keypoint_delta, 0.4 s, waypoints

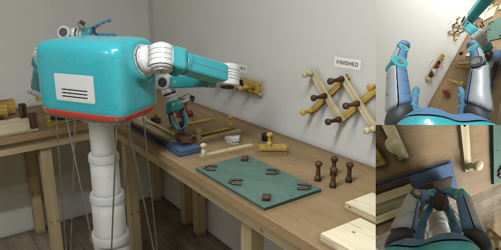R -47 580 1905, 28 95 -16, -50 0 -87, 9, tips 0 -13 122, 13 0 122, 0 10 122, -12 0 121. L -379 202 2188, 98 7 -17, -17 -1 -98, 126, tips 0 73 123, 73 0 123, 0 -73 123, -73 0 123. Base. Camera 1519, -1 29 96, 100 3 0

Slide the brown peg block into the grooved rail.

R502507491491503508501505524t500512493i493498497m500485491r506498497 L500500500 B500500500
